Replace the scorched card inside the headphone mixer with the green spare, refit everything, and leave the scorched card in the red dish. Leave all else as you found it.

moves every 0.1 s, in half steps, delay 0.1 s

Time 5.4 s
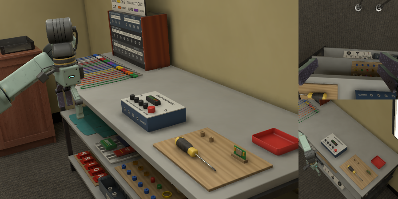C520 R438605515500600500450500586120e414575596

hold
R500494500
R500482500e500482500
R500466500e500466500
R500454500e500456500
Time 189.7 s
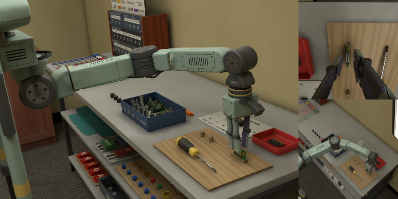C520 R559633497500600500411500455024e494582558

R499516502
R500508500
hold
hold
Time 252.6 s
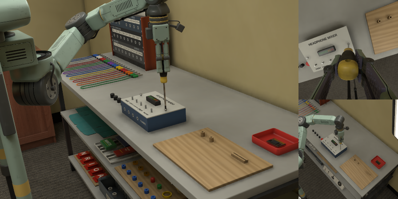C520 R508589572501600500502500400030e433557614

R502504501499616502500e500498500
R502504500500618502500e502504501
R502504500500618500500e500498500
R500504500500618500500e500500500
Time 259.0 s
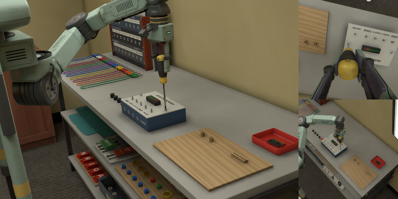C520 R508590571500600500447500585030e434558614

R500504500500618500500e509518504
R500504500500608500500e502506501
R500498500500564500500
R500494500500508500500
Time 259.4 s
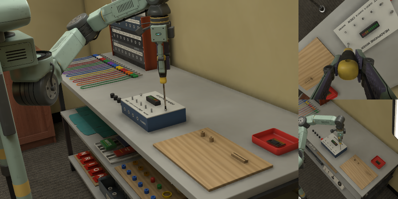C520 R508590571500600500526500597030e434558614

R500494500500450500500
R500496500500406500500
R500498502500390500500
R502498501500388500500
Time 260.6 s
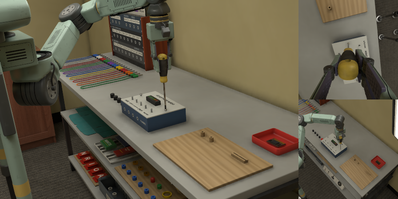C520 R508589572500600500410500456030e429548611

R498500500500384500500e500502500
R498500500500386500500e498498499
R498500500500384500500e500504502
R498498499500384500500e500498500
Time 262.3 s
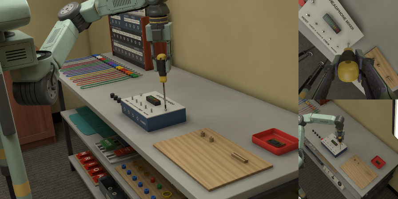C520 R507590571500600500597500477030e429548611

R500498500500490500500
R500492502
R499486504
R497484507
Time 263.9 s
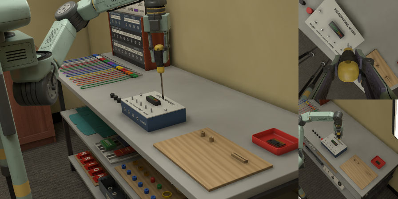C520 R506584576500600500597500477030e427547611

R508526463
R506520474
R503516487
R501514496
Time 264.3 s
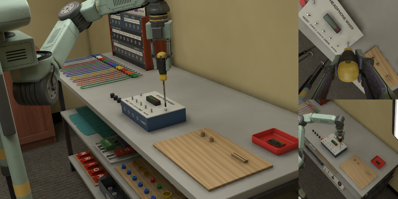C520 R508588571500600500597500477030e429547611

R500514498
R500508500
hold
hold
R498502500500548500500
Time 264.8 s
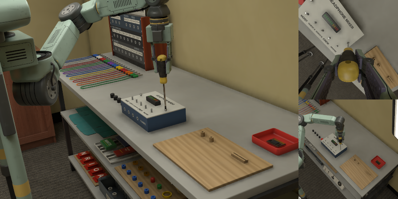C520 R508590570500600500597500477030e430548611

R496504501500596500500
R497504503500614500500
R497504505498618500500
R497504505498616500500e504526509
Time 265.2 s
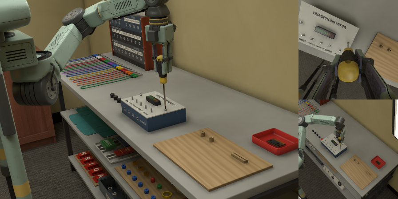C520 R507590571500600501562501421030e433557614

R499504504498616500500e495502503
R499504504498616500500e497504503
R501504506498614500500e497504503
R501504506498618500500e499506502
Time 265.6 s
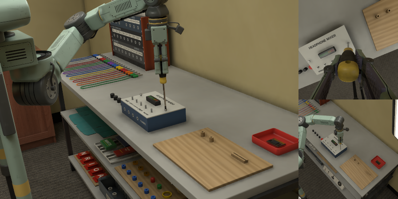C520 R507590572500600501480501402030e432557614

R503504503500616500500e498500500
R503504503500620500500e498500500
R505504503498620500500e500504502
R505504503498616500500e500498500
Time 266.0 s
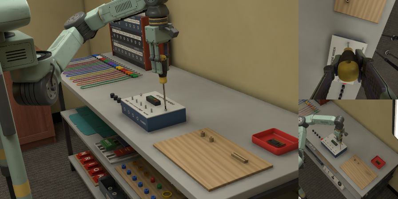C520 R507590573500600500412500453030e433558614

R504504501500614500500e504506501
R504504499500618500500e504502499
R506504499500618500500e506506501
R503504497500616500500e502500500
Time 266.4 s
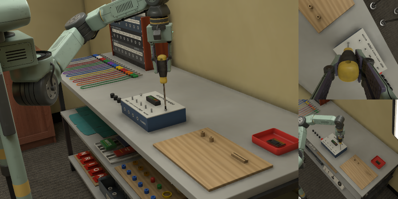C520 R508590573500600500407500536030e433558614

R503504497500618500500e504500499
R503504497500616500500e501498498
R503504497500618500500e509514502
R501504496500616500500e504506501
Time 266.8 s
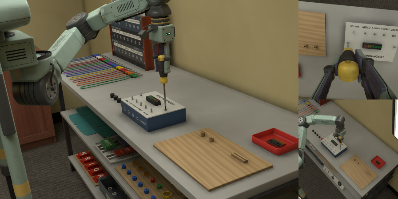C520 R509590572500600500457500590030e434557614

R501502496500606500500e504504501
R500498498500564500500
R500494500500506500500
R500494502500448500500
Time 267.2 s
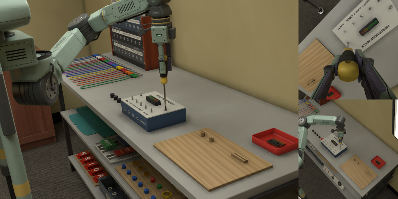C520 R509590571500600500526500597030e435559614

R499496504500406500500
R499498504500390500500
R497498505500384500500e479466491
R497500505500384500500
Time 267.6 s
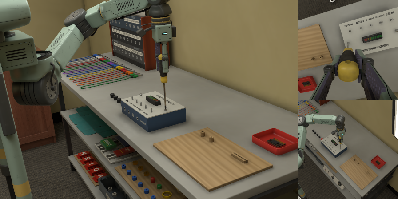C520 R509590572500600500459500591030e431551612

R497500505500386500500e486484495
R497498503500388500500e491490498
R494500501500384500500e494498501
R494500499500384500500e499506504
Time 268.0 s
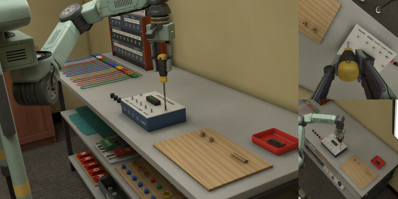C520 R508590573500600500408500539030e429549611

R496500499500386500500e496500501
R496500499500386500500e496500501
R495498497500386500500e500506502
R495500497500384500500e498498499
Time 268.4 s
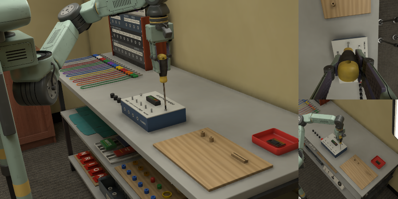C520 R507590572500600500416501446030e428549612

R497500497500386502500e500498500
R499498494500386500500e502502501
R501500494500384500500e502498500
R501500496500386500500e502500500
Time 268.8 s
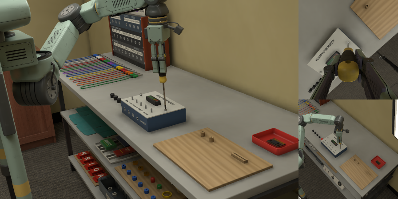C520 R507590572500600500485500401030e429549612

R501498496500384500500e502500500
R501500496500386500500e503500497
R503500495500384500500e501494496
R505500497500386500500e506504501
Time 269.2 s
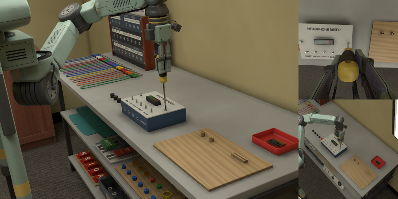C520 R507590571500600500565500424030e429548611

R504500499500392500500e503496497
R502506500500434500500
R500508500500484500500
R498506500500544500500
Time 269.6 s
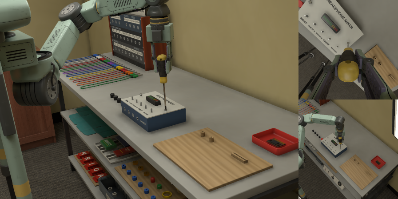C520 R508590570500600500597500475030e429548611

R496504501500592500500
R497504503500614500500e512538516
R497504505498618500500
R497504505498616500500
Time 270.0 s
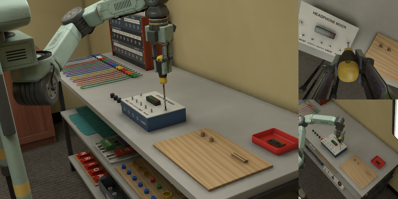C520 R507591570500600501570500429030e431553613

R499504504500620500500e506524507
R499504504500620500500e496502501
R501504506498620500500e494494499
R501504506498620500500e500504502
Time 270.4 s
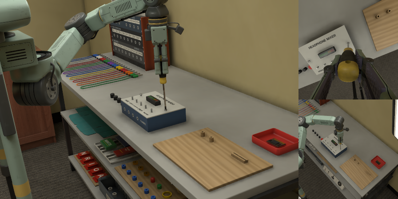C520 R507591572500600501480501402030e432557614

R503504503500616500500e498500500
R503504503500618500500e502504501
R505504503500620500500e502500500
R505504503500618500500e502500500
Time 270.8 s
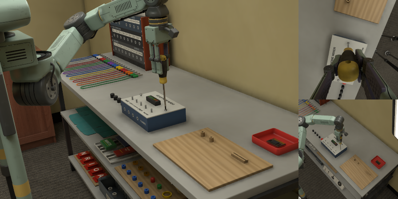C520 R507591573500600500413501451030e432557615

R504504501500620500500e504502499
R506504501500618500500e506502499
R506504499500620500500e506504499
R503504497500618500500e503496497
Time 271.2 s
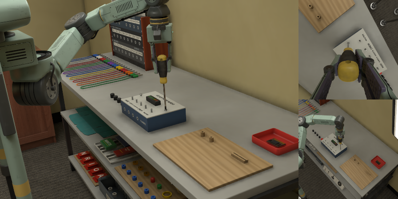C520 R508591573500600500403500525030e433558614

R503504497500620500500e504504501
R503504497500620500500e502498500
R503504495500618500500e508508500
R501504496500620500500e513522503
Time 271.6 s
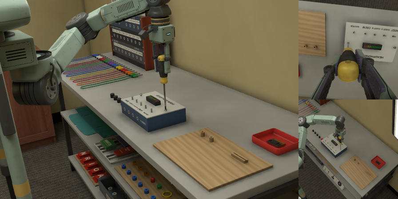C520 R509591572500600500466500594030e434558614

R501504496500612500500e506510501
R500504498500570500500
R500504500500528500500
hold
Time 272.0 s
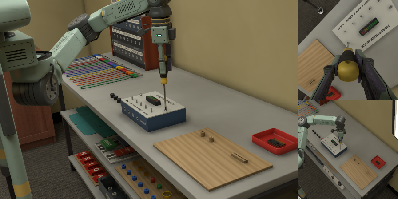C520 R509591571500600500527500596030e435559614

hold
R500498500500494500500
R500494500500482500500
R500494502500446500500e486470493
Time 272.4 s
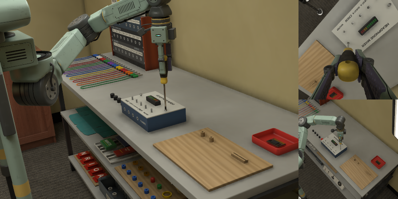C520 R509591571500600500528500596030e435559614

R501496504500408500500
R499498506500388500500
R497500505500386500500
R497500505500384500500e484478494
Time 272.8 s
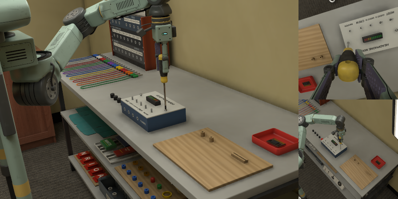C520 R509590572500600500459500591030e430550612

R495498505500386500500e494500501
R497498503500386500500e494498501
R496500501500386500500e497500503
R494500499500384500500e494496499
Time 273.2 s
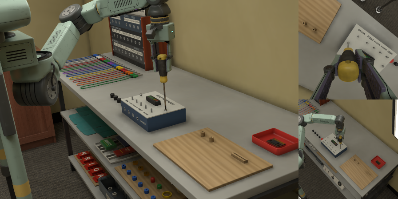C520 R508590573500600500408500539030e429549612

R494500499500384500500e496500501
R496500499500386500500e501508504
R497500497500386500500e498498500
R495500497500384502500e500498498
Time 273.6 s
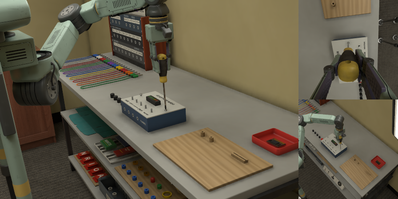C520 R507590573501600500416501446030e428549612

R497498495500386500500e502504501
R499500494500386500500e500496498
R499500496500386500500e500498500
R499500496500386500500e502504501
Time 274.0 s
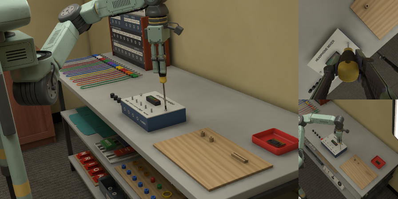C520 R507590572500600501486500401030e428549612

R501500496500384500500e504500499
R503500495500384500500e505498497
R503498495500386500500e503498497
R503500497500384500500e504500499
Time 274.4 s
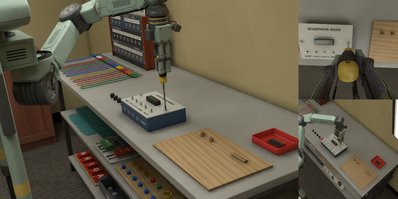C520 R507590571500600500557500418030e429549612

R506500499500392500500e503498497
R504504499500432500500
R500508500500484500500
R498506500500544500500e509528512
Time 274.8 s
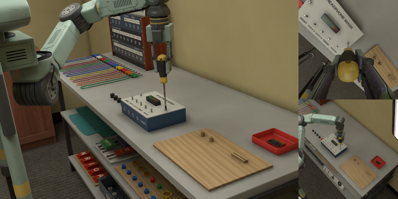C520 R508591570500600500597500476030e429548611

R496504501500592500500
R497504503500612500500
R497504503498618500500e509532512
R497504505498620500500e504520507
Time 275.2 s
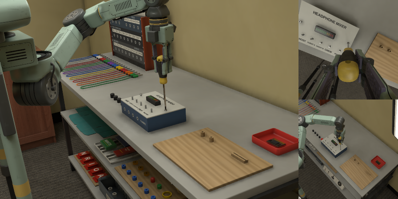C520 R507591571500600501563500422030e433556614

R497504505498618500500e497504503
R499504504500620500500e499506502
R501504504500618500500e498502500
R501504506500618500500e498500500
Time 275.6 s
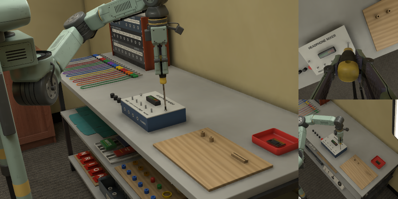C520 R507591572500600501481501402030e432557614

R503504505498618500500e500504502
R503504505498616500500e500498500
R505504503500618500500e504506501
R504504501500620500500e504504499
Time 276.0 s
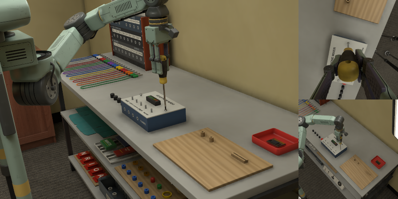C520 R507591573500600500413500451030e432558615

R504504501500618500500e504508501
R504504501500616500500e502500500
R506504499500620500500e504498499
R505504497500616500500e503496497
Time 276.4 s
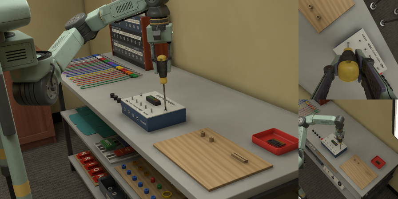C520 R508591573500600500407500536030e433558614

R505504497500616500500e506504499
R503504497500618500500e504502499
R503504495500620500500e506506501
R501504496500620498500e502506501
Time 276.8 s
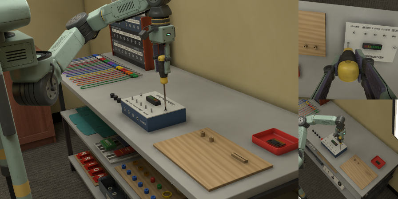C520 R509591572500600500466500594030e435558614

R501502496500610500500
R500498498500564500500
R500494500500508500500
R499494504500450498500e485474495
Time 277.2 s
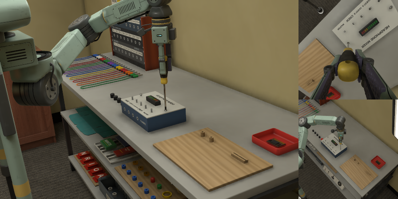C520 R509591571500600500526500597030e436560614

R499496504500406500500
R499498504500388500500
R499498504500386500500e480472494
R497500505500384500500
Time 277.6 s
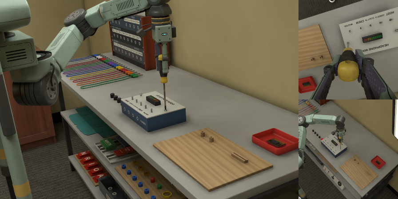C520 R509590572500600500470500595030e432553613

R497500503500386500500e487484497
R497500503500386500500e489490498
R496500501500386500500e494498501
R494498501500384500500e494500501
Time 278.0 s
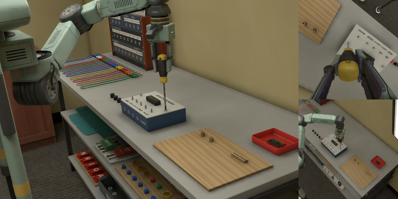C520 R508590573500600500404500529030e429549612

R494498499500386500500e494498499
R495500497500386500500e499504502
R495500497500384500500e498500500
R497500497500384500500e498498500
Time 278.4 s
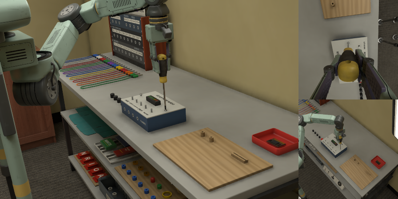C520 R507590572500600500415500447030e428549612

R497500497500384500500e502506501
R499500494500386500500e501498498
R499500496500384502500e501496498
R499498496500386500500e506504501
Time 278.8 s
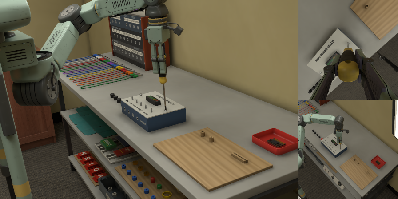C520 R507590572500600500485500401030e428549612

R501500496500384500500e502498500
R503500495500386500500e504500499
R503498495500384500500e506504501
R503500497500384500500e503498497
